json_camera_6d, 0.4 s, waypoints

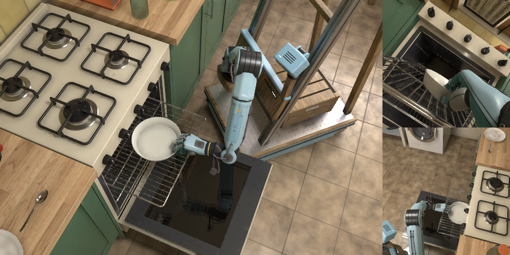R -64 99 1617, -71 21 67, -65 -56 -52, 0, tips 15 39 124, 21 55 126, 4 53 125, -12 54 119, -27 61 108. Camera 2012, 1 -51 -86
{"arm": {"position": [-0.064, 0.099, 1.617], "rotation": [-0.262, 0.801, -0.538, -0.649, -0.559, -0.517], "gripper": 0.000, "thumb": [0.015, 0.039, 0.124], "index": [0.021, 0.055, 0.126], "middle": [0.004, 0.053, 0.125], "ring": [-0.012, 0.054, 0.119], "little": [-0.027, 0.061, 0.108]}}

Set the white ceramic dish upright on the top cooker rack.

{"arm": {"position": [-0.063, 0.101, 1.616], "rotation": [-0.261, 0.803, -0.536, -0.643, -0.558, -0.524], "gripper": 0.000, "thumb": [0.017, 0.067, 0.111], "index": [0.020, 0.039, 0.120], "middle": [0.004, 0.049, 0.123], "ring": [-0.011, 0.047, 0.117], "little": [-0.027, 0.062, 0.108]}}
